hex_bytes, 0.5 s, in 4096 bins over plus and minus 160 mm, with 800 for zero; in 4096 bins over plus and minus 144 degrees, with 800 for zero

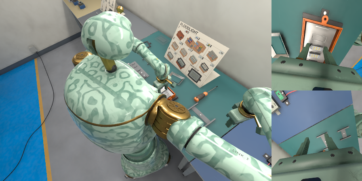R 339 665 241, 0 100 1, -96 0 -28, 52. L 47 803 550, 0 100 0, -85 1 -52, 46. Base. Camera 855, -14 81 57, 98 18 0

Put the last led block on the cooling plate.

80080080080080080087450289A5C18037FE734866800800800
